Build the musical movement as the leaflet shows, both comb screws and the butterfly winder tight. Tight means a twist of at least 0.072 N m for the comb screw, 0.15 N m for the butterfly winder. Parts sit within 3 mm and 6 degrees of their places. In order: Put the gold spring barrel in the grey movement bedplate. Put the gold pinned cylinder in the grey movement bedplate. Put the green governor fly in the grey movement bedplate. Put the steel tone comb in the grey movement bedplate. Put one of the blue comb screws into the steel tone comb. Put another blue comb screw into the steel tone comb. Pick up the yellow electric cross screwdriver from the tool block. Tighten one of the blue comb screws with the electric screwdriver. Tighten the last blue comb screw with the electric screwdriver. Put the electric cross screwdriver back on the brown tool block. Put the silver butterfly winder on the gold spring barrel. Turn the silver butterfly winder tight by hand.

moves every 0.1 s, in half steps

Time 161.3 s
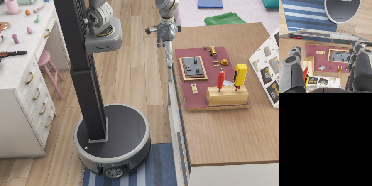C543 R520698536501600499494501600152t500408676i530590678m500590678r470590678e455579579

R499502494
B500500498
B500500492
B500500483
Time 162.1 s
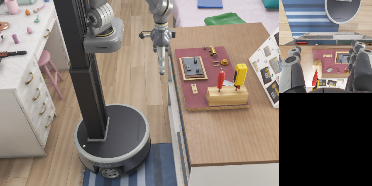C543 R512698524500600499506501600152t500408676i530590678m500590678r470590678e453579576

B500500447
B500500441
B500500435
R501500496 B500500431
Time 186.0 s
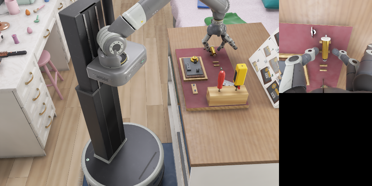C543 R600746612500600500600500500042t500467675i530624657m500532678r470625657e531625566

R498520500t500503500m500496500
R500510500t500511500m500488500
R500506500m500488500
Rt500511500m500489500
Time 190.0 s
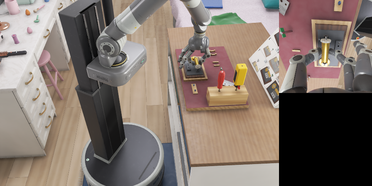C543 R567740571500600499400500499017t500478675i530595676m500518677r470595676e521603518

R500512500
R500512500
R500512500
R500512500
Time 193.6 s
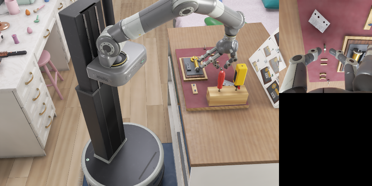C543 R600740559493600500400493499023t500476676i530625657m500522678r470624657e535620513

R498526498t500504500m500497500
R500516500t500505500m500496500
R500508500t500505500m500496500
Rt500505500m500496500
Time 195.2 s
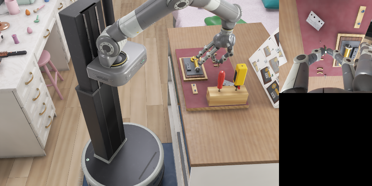C543 R593728559494600500400494499003t500487675i530611668m500513678r470612667e529612512

R408460508499500504500i500492505r500492505
R402470511499500504500r500493505
R411484512
R442506505501500504500i500496502r500496502
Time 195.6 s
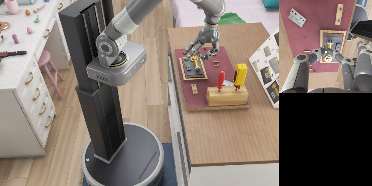C543 R573723562492600499400492499002t500487675i530604672m500513678r470606672e516600511

R478526500i500496502r500502499
R498528500i500496502r500502498
Ri500496502r500499500
hold
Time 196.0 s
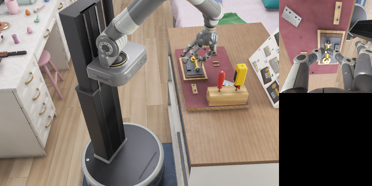C543 R572726562491600500400491499002t500487675i530599675m500513678r470604672e517601511

Ri500497501r500495503
Rr500495503
R502506500500500502500i500498501r500496502
R502510498501498506500
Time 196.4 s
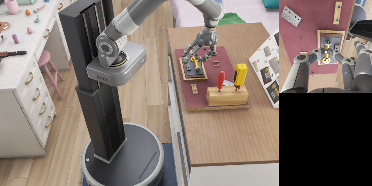C543 R572727562490599500401490498002t500487675i530596676m500513678r470599675e518601511

R504512497
R502514498i500498500r500498500
R500516500
R498520500r500497501
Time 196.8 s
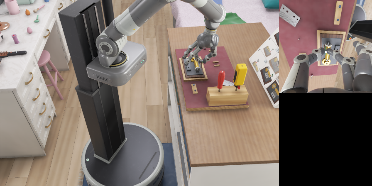C543 R573730561488599500401488498002t500487675i530594676m500513678r470596675e520603510

R500526500
R500530500
R500526500
R498520500
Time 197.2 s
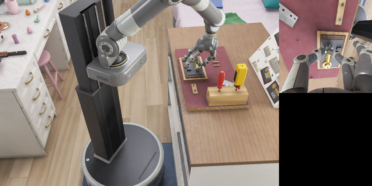C543 R573735561488599500401488498002t500487675i530594676m500513678r470595676e523606511

hold
R500504498
hold
hold
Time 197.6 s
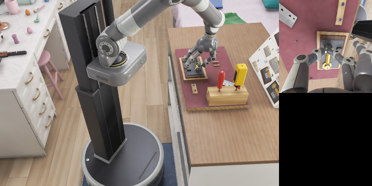C543 R573736561488599500401488498002t500487675i530594676m500513678r470595676e523607510

Rt500506498m500490496
Rt500503499m500495498
R500500500t500499500m500501500
Rt500498500m500502500
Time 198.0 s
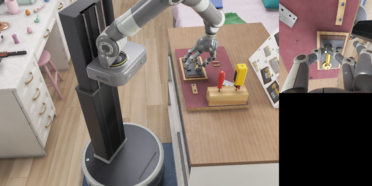C543 R573736561488599500401488498005t500486676i530594676m500514678r470595676e523606510

Rt500497500m500503500
Rt500496500m500503500
Rt500493500i500511495m500506500r500511494
Ri500517491m500504500r500519489
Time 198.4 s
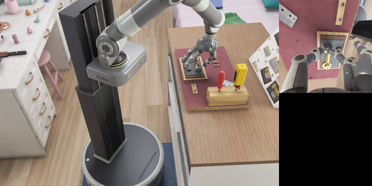C543 R573736561488599500401488498015t500481676i530600674m500519678r470600673e523606510

Ri500521488m500503500r500520488
R500500500i500518488r500518488
R500488500i500513490
R500474500i500508494r500507494
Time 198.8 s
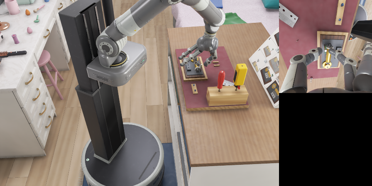C543 R573733561488599500401488498019t500478676i530621660m500520678r470622660e522606510

R498464500499500494500r500503497
R498464500500500488500i500502498
R498488500499500484500i500501499r500502498
R498514498499500486500i500501499r500501499
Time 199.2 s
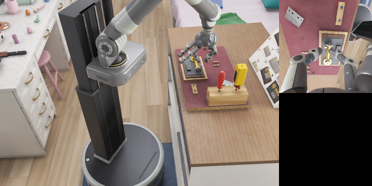C543 R572729561498600499400498498019t500478676i530624657m500520678r470624657e516599511

R498516500500500492500
hold
hold
hold
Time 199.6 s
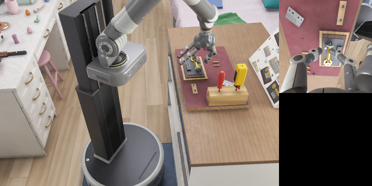C543 R572730561500600500400500498019t500478676i530624657m500520678r470624657e515599512

Rt500499500m500501500
Rt500489504m500510503
Rt500468508m500532507
Rt500445504m500554503
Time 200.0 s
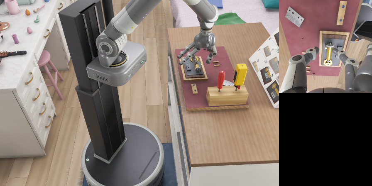C543 R572730561500600500400500498058t500460682i530624657m500541684r470624657e515599512

Rt500441497m500555497
Rt500457493m500539493
Rt500478494
Rt500490496
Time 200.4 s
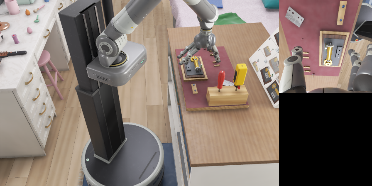C543 R572730561500600500400500498152t500410678i530624657m500589679r470624657e515599512

Rm500503499
R502500500t500502499m500496500
R507490495500504500500t500511499m500488500
R516482487500510500500m500488500
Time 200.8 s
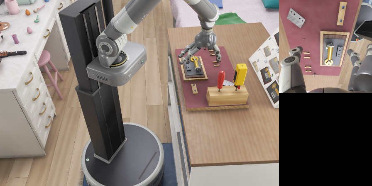C543 R574728560500600500400500500142t500416677i530624657m500581679r470624657e515598512

R537488470500522500500t500509499m500489500
R560498453500536500500t500507499m500489500
R578504440500544500500t500507500m500489500
R586504432500550500500t500507500m500489500
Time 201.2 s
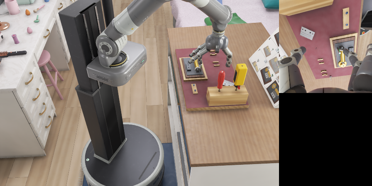C543 R588727549500600500404500529119t500425676i530624657m500567678r470624657e517601509

R586504430500552500500t500507500m500489500
R581510435500548500500t500507499m500489499
R560534453500534498500t500508499m500489499
R535558473500520498500t500508500m500488500
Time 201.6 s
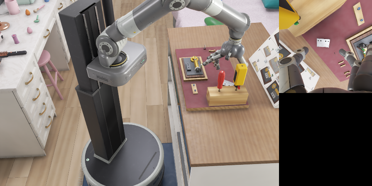C543 R604732537499600500418499558097t500433676i530624657m500554678r470624657e525610507

R514558489t500509500m500487495
R504544497t500510500m500488490
R498528502t500510500m500493493
R498518500t500510500m500496493
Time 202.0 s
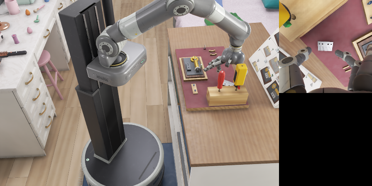C543 R605740536499600500419499559073t500444676i530624657m500540669r470624657e530616506

R500514500t500509499
R500514500t500511493
R500514500t500512488
R498514500t500507499i500499501m500494499r500499501
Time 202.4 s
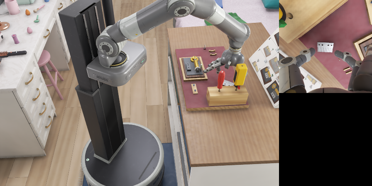C543 R605743536500600500419500559057t500457669i530624657m500538666r470624657e531617506

R498514498t500499500i500501500m500501500r500501500
R500514498t500501495
R500514500t500505498i500497502m500495499r500498502
R500514500t500500497i500499500m500501500r500499500
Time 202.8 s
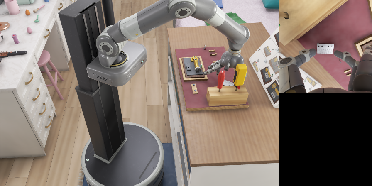C543 R605746536500600500419500559052t500460667i530621660m500535665r470624658e532618506

R500514500t500499498i500502498
R500512500t500499497r500501499
Ri500505496
Ri500505496r500501500
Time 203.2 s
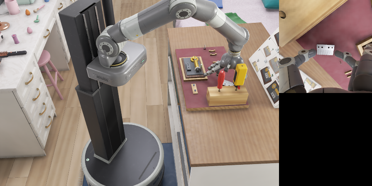C543 R605747536500600500419500559055t500460664i530623659m500538666r470625657e532619506

Ri500503497
Ri500501499
R500504500498500500500
R500510502493498505500i500503498
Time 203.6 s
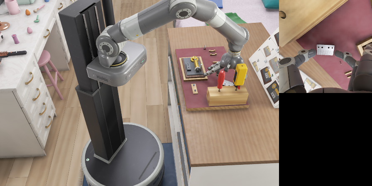C543 R605747536499600499419500559055t500459664i530623659m500538666r470625657e533619506

R499518504490496510500
R499526504489496508500i500501499
R500530500491496506500
R498524500
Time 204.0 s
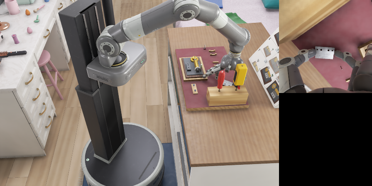C543 R604753536493599492417499556055t500459664i530625657m500538666r470625657e537624511

R500518500
hold
R498510500500500502500
hold
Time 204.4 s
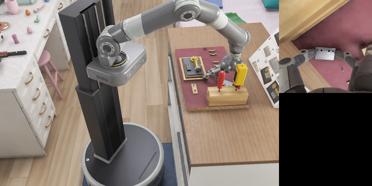C543 R605753536494599492417499556055t500460663i530625657m500538666r470625657e538625512

Rm500499500
Rt500503500i500498502m500494499r500498501
Ri500495504r500496503
Rt500504499i500495504r500495504
Ri500495504r500493505
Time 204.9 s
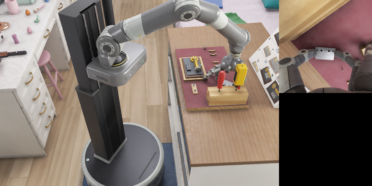C543 R605754536493599492417499556053t500461663i530622660m500537665r470620660e538625512

Ri500493506r500494505
Ri500492506m500495499r500494504
R498506500i500494505r500496503
R498492500
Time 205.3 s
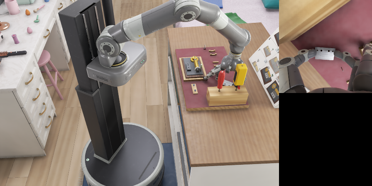C543 R604753536492599492417498556051t500461662i530617663m500535665r470613666e538626512

R498478500
R498462500m500496498r500498501
R498452500t500503499m500495498r500497502
R498452500t500504499i500498501m500494498r500496503
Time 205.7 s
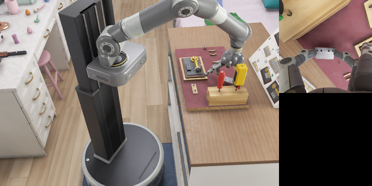C543 R604744536493599492417499556050t500461662i530615665m500535665r470611667e535621512

R496454503500502500500t500505498i500498502m500493497r500495503
R493454507500506500500t500506498i500496503m500492497r500494504
R488454511500508500500i500495504m500491496r500494504
R478460514500512500500t500507497i500496502m500490496r500494503
